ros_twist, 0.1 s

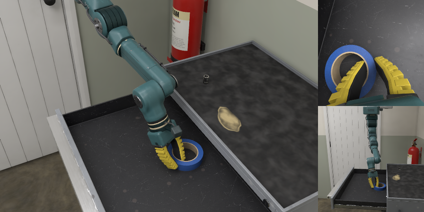R 79 -571 14, 20 -43 -88, -90 -43 0, 15. Base. Camera -286 -1164 812, 35 69 -64, 89 -45 0

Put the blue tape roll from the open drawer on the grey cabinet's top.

twist: {linear: {x: -0.022, y: -0.001, z: 0.044}, angular: {x: 0.00, y: 0.00, z: 0.00}}
gripper: {position: 0.003}
cmd_vel: {linear: {x: 0.000, y: 0.000}, angular: {z: 0.00}}
